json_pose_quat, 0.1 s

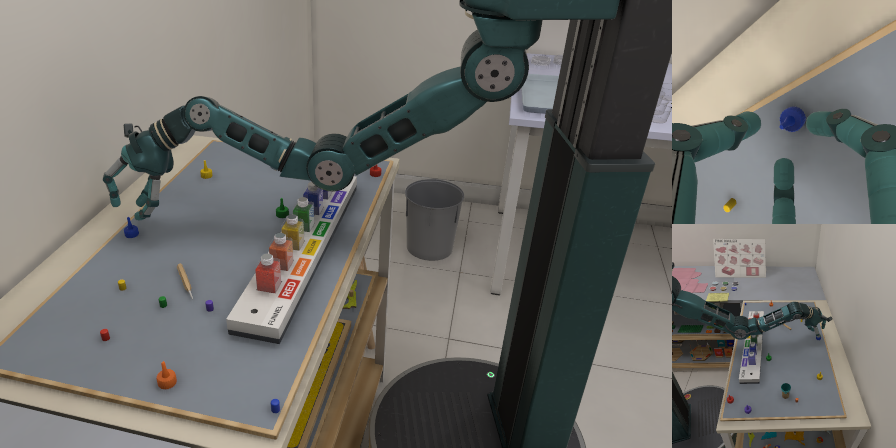R 754 -66 78, 42 8 -91, -89 -19 -43, 44, tips 0 -31 152, 26 15 152, -26 15 153. Base. Camera 350 1000 706, 0 -84 -54, -100 1 -1
{"arm": {"position": [0.754, -0.066, 0.078], "rotation": [0.168, -0.759, 0.614, -0.139], "gripper": 0.044, "thumb": [0.000, -0.031, 0.152], "index": [0.026, 0.015, 0.152], "middle": [-0.026, 0.015, 0.153]}, "base": [0.000, 0.000, 0.000]}

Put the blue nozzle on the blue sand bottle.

{"arm": {"position": [0.755, -0.065, 0.076], "thumb": [0.000, -0.031, 0.153], "index": [0.026, 0.016, 0.153], "middle": [-0.026, 0.016, 0.153]}}
